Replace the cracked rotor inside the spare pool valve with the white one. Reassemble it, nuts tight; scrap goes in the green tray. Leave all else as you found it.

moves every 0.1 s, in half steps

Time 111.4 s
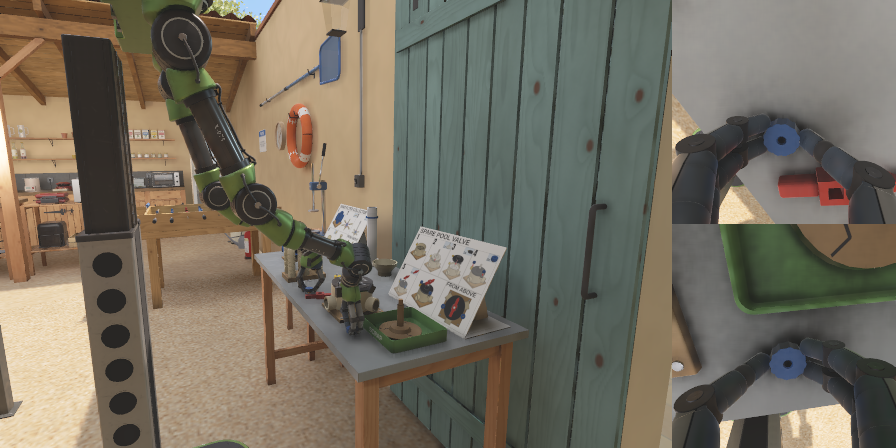C509 R512625524503600492539491408025t500480646i512522646m488522646e449523482 L473625616492600501598508481024t500521646i512480647m488479647e394527581

Rt500501500i500496500m500496500 Lt500497499i500503499m500503499
Rt500504498i500498499m500498499 Lt500489496i500508497m500509497
Rt500512495i500492497m500492497 Lt500481492i500514495m500514495
Rt500520491i500487495m500487495 Lt500478491i500516494m500516494
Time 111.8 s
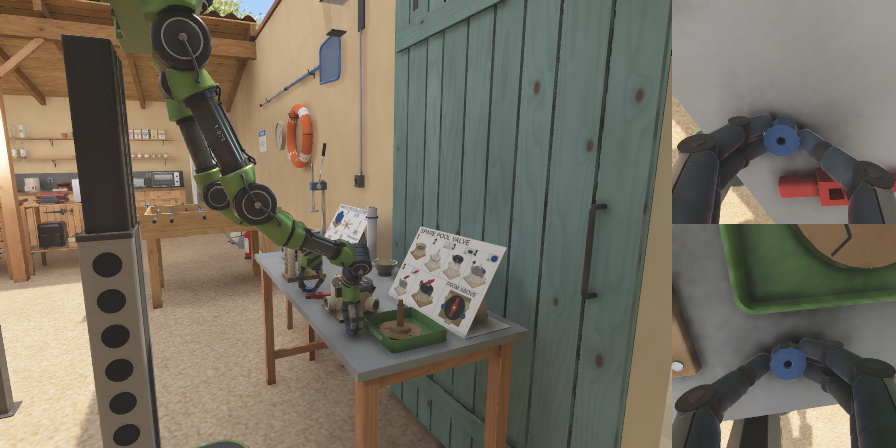C509 R512625524503600492539491408022t500482645i512521646m488521646e449523482 L473625616492600501598508481021t500519645i512481646m488481647e394527581

Rt500521491i500485495m500485495 Lm500517494
R498494499t500519492i500485495m500485495 L498494499
R498478499m500484495 L498476499t500481492i500517494
R498458499500498500500 L498454499500502500500
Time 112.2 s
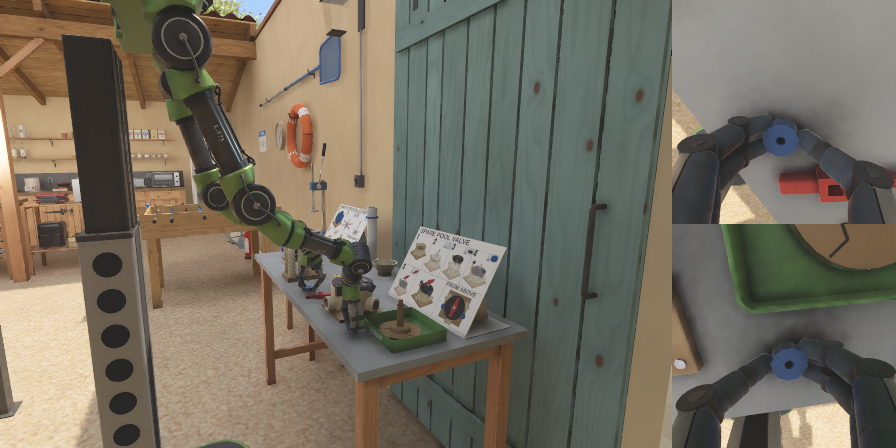C509 R512623524503600492539491408021t500483644i512521646m488521646e448523482 L473623616492600501598508481021t500519645i512481646m488481647e393527581

R498434499500492500500 L498428499500504500500
R498414499500486500500 L498408499500508500500
R497396497500478500500 L498388499500512500500
R498384499500472500500 L501376498502514501500
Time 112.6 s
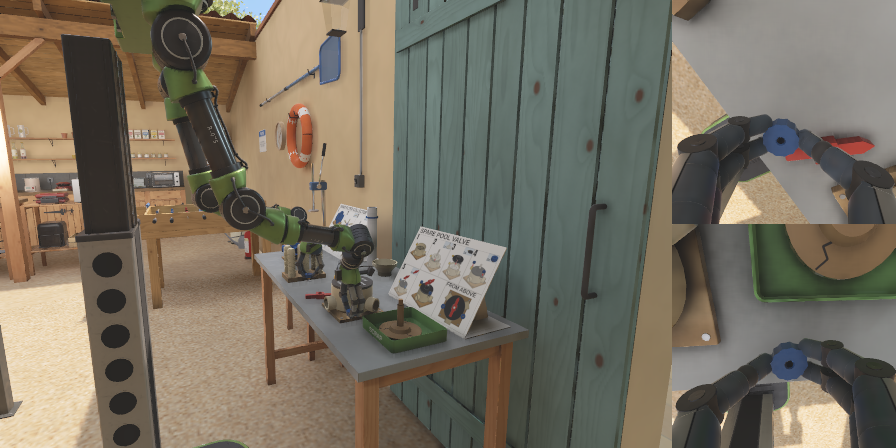C509 R512609524504600493547492412021t500483644i512521646m488521646e443525479 L473608616492600502597508476021t500519645i512481646m488481647e388528578

R500386504499466502500 L510382487499518502500
R503396514497460501500 L524400471499522502500
R507424534497448501500 L547434447499528502500
R510452552499438502500 L567464427499532502500
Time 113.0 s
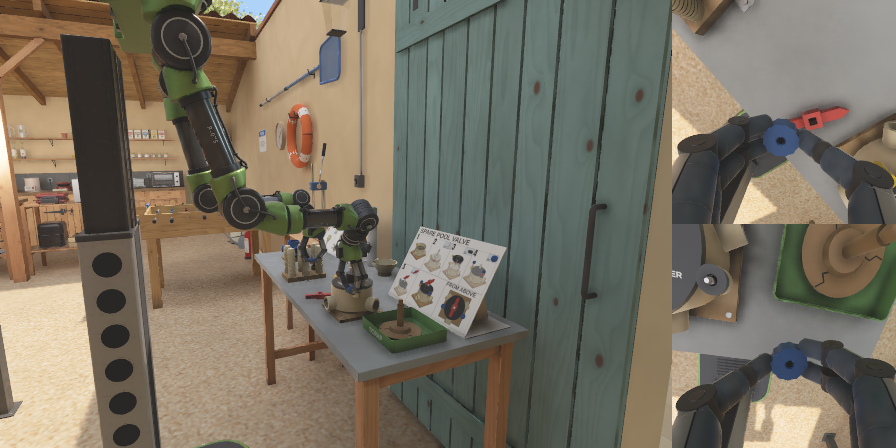C509 R512593527506600493567491426021t500483644i512521646m488521646e442525480 L478593611492600503593509464021t500519645i512481646m488481647e388528577

R514478567499428502500 L582486412500536500500
R515492574499424502500 L588496403500536500500
R515498576500426500500 L589500401500534500500
R513500575502432501500 L583502405498530499500
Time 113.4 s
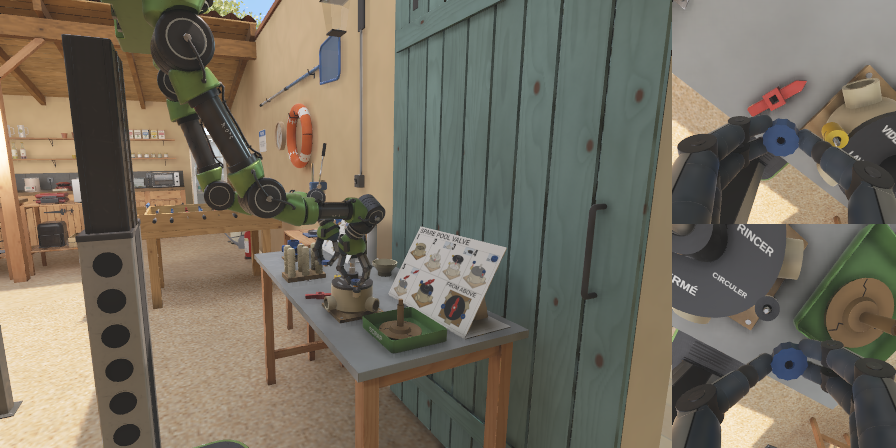C509 R515592540508600496592491461021t500483644i512521646m488521646e453520489 L493592595492600506583510446021t500519645i512481646m488481647e398526577

R511504566502450501500 L569504423498520499500
R509506554500470500500 L552506442
R505506533 L529506464
L512502481
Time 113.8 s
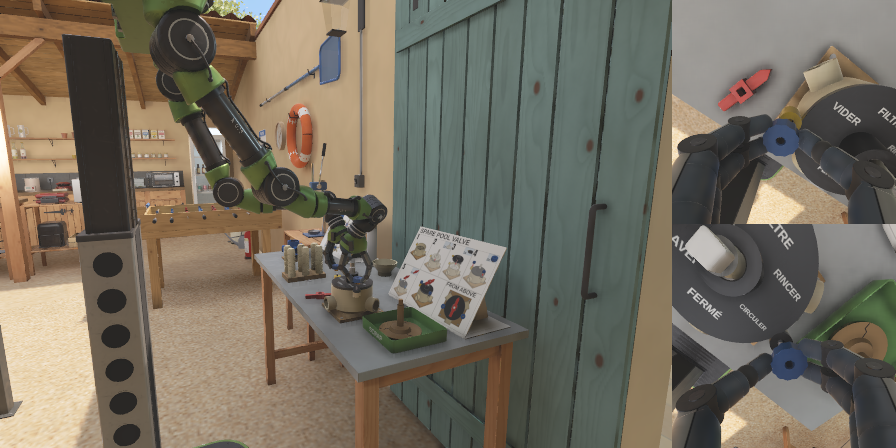C509 R517593548508600497597491478021t500483644i512521646m488521646e460514498 L501593586492600505580510440021t500519645i512481646m488481647e407523576

R498500504
hold
hold
hold
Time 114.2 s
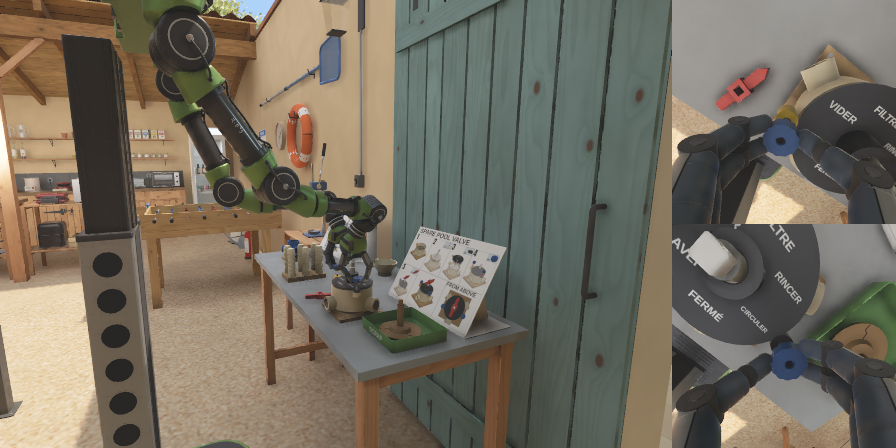C509 R517593549509600497597491478021t500483644i512521646m488521646e461513498 L501593586493600505580509440021t500519645i512481646m488481647e407523576

R496500500502470501500t500517493i500484494m500484494 L501502498
R492502499500438500500 L501504498
R492504499500402500500 L501506498
R493508495500382500500 L498508499
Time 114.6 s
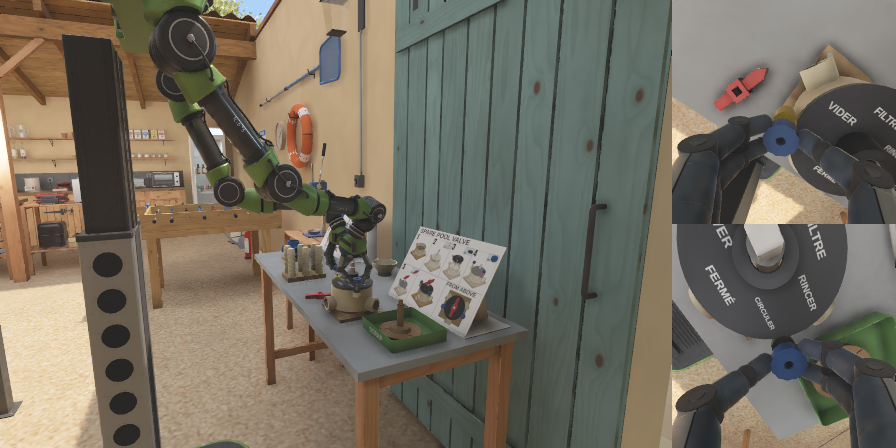C509 R517594549509600501598490515021t500483644i512521646m488521646e462512501 L502594585492600505580509440021t500519645i512481646m488481647e408523576

R495508496500370500500 L498508499
R496508494499370502500 L498510499
R497508497497392501500 L498510499
R498508495497422501500 L498510499
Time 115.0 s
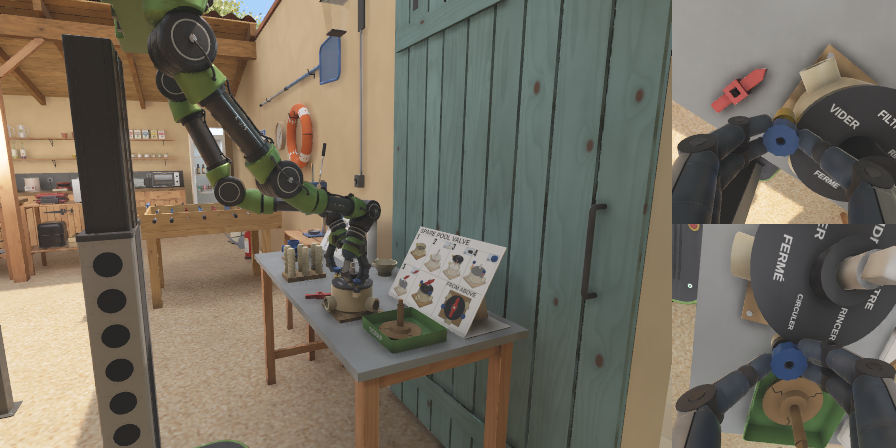C509 R517596548506600507567491574021t500483644i512521646m488521646e462510505 L502596586493600505580509440021t500519645i512481646m488481647e408523576

R497510497497454501500 L498510499
R497508497500478500500 L499508497
L499506497
hold
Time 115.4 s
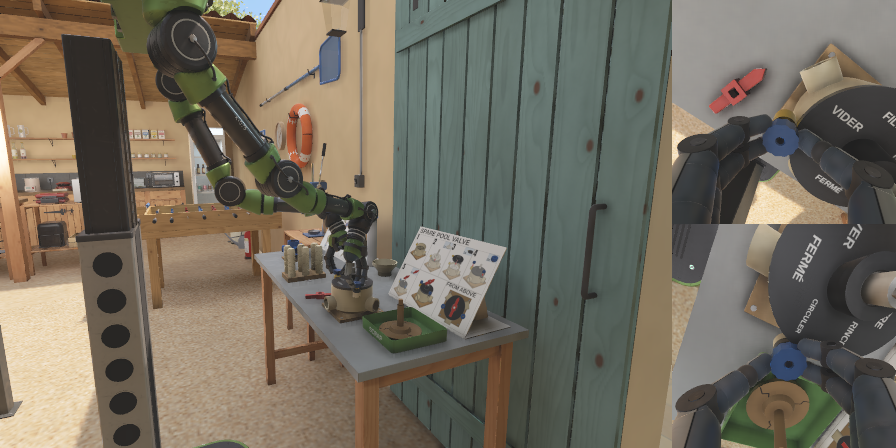C509 R517598548505600507555491583021t500483644i512520645m488521646e462509506 L502598585492600505580509440021t500519644i512481646m488481647e409523576

hold
hold
R497498501500526500500 L498498499500526500500
R497498503500554500500 L498498499500554500500
R496498505500594500500 L496498498500594500500
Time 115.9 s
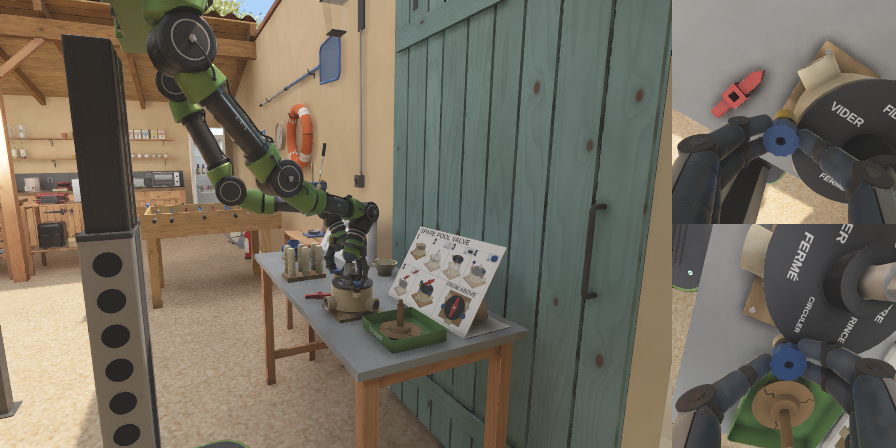C509 R517598548506600506565491576021t500483644i512520645m488520646e462509506 L502598585493600506572510431021t500519644i512481646m488481647e410522577

R496498505500624500500 L496498498500624500500
R497498507500644500500 L496498498498644499500
R498496505500652500500 L496498498498652499500
R499498506502656501500 L496498500497654501500
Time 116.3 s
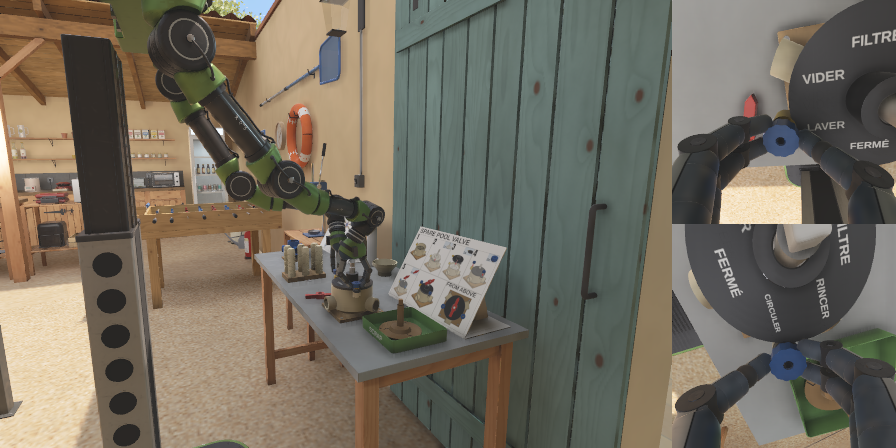C509 R516598548510600500599490511021t500482644i512520645m488520645e463510502 L501598585500599510506510401021t500519644i512481646m488481647e419517579

R501498507502656501500 L496498500497656501500
R502498505502656501500 L495498502499656502500
R504496506503656499500 L497498503499656502500
R505496504503654499500 L497498503499656502500
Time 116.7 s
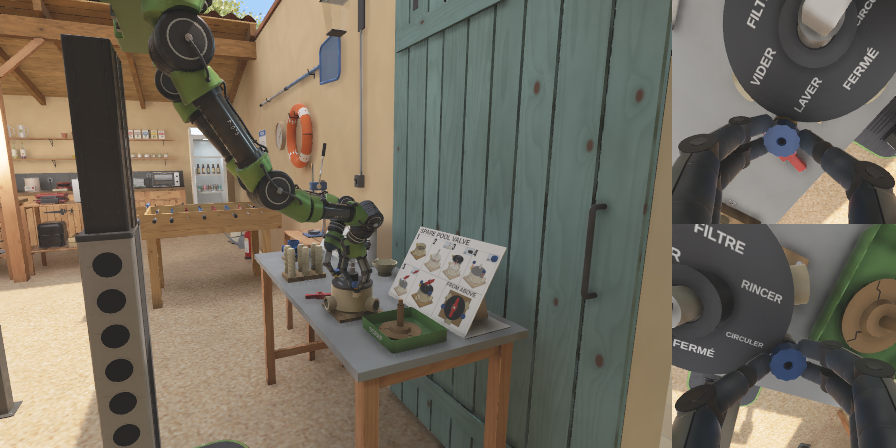C509 R517598549506600492570490430021t500482644i512520645m488520645e457517495 L501598585508599506426510433021t500519645i512482646m488481646e429510579

R505496502503654499500 L498498504501656503500
R504498500503654499500 L498498504501656503500
R504496500501650498500 L498496504501650503500
R504496500502630496500 L498496504504630502500
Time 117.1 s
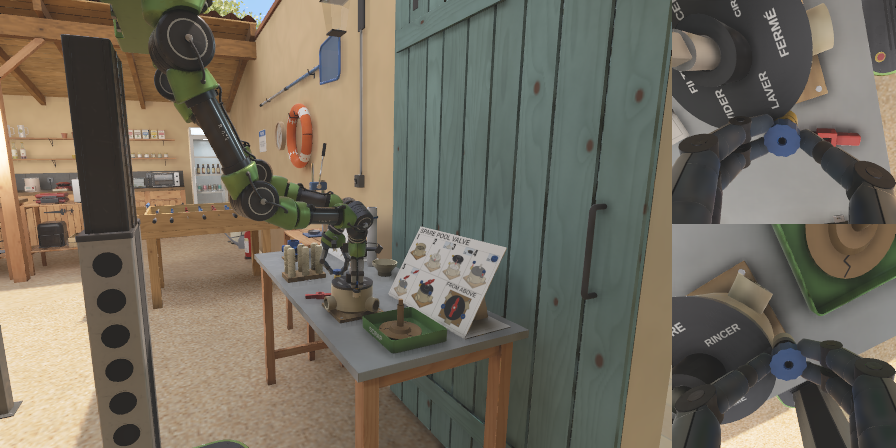C509 R517598549498599490490490401021t500482644i512520645m488520645e447522489 L501598586510600497402510515021t500520645i512482646m488482646e433508576

R503496499502602496500 L498496504504602502500
R502496501502564496500 L499496502504566500500
hold
R500496500
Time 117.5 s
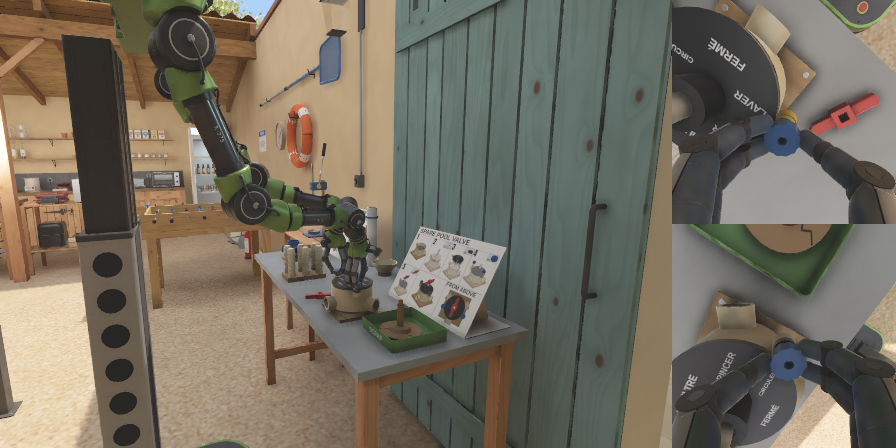C509 R518598549495600493447491416021t500482644i512520645m488521646e443524487 L501598586507600495419509558021t500520645i512482646m488482646e430511573

hold
L500498500500500500500
hold
hold
